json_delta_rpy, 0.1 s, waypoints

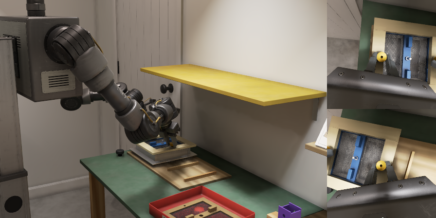R 613 -58 859, 44 17 -88, 35 -94 0, 25. L 632 120 860, 47 -11 -88, -24 -97 0, 25. Base. Camera -462 -1445 1456, 58 78 -24, 80 -60 0

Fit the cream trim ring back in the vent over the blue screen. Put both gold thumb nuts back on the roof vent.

{"right": {"position": {"x": 0.2, "y": -0.1, "z": 0.4}, "rotation": {"roll": 0.2, "pitch": -0.3, "yaw": -0.1}, "grip": 0.01}, "left": {"position": {"x": 0.0, "y": 0.1, "z": 0.0}, "rotation": {"roll": 0.4, "pitch": 0.2, "yaw": -0.5}, "grip": 0.01}, "base": {"forward": 0.9, "left": 0.0, "turn_left": 0.0}}
